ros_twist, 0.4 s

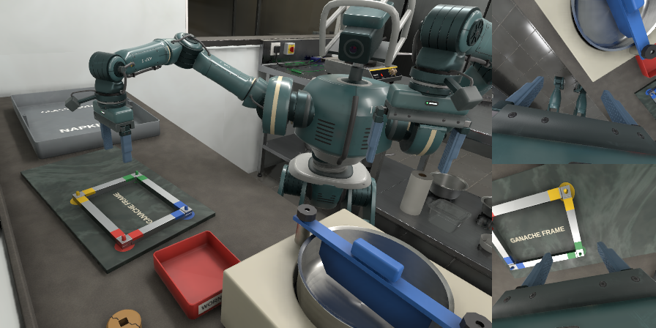R 362 -581 118, 0 -1 -100, -53 -85 0, 85. L 492 52 262, 0 0 -100, 0 -100 0, 110. Base. Camera 1045 -137 498, -88 -14 -46, -20 98 7

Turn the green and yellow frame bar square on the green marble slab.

right_twist: {linear: {x: -0.073, y: 0.079, z: 0.076}, angular: {x: 0.01, y: 0.01, z: 0.00}}
right_gripper: {position: 0.110}
left_twist: {linear: {x: 0.000, y: 0.000, z: 0.000}, angular: {x: 0.00, y: 0.00, z: 0.00}}
left_gripper: {position: 0.110}
cmd_vel: {linear: {x: 0.000, y: 0.000}, angular: {z: 0.000}}
